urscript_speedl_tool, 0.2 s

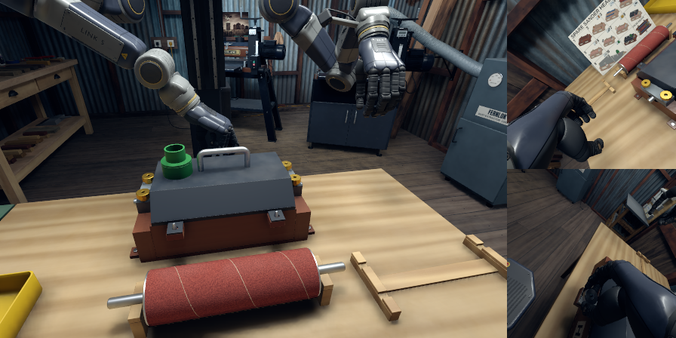R -93 290 599, -3 100 0, 98 3 17, 21, tips 16 31 124, 24 66 125, 6 68 125, -10 42 57, -21 40 51. L 241 160 568, 0 100 0, -4 0 100, 37, tips 14 -21 124, 21 -73 125, 4 -73 125, -12 -74 122, -28 -76 109. Base. Camera 397, 0 48 88, 100 0 0

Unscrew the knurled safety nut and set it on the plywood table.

speedl(in_tool([0.000, 0.002, 0.000, -0.02, -0.03, -0.92]), a=5) # right
rq_move(238) # right
set_thumb([0.000, 0.000, 0.000]) # right
set_index([0.000, 0.000, 0.000]) # right
set_middle([0.000, 0.000, 0.000]) # right
set_ring([0.000, 0.000, 0.000]) # right
set_little([-0.002, 0.005, -0.001]) # right
speedl(in_tool([-0.002, 0.002, 0.000, 0.00, 0.00, 0.00]), a=5) # left
rq_move(156) # left
set_thumb([0.000, 0.000, 0.000]) # left
set_index([0.000, 0.000, 0.000]) # left
set_middle([0.000, 0.000, 0.000]) # left
set_ring([0.000, 0.000, 0.000]) # left
set_little([0.000, 0.000, 0.000]) # left
set_base([0.000, 0.000, 0.00])
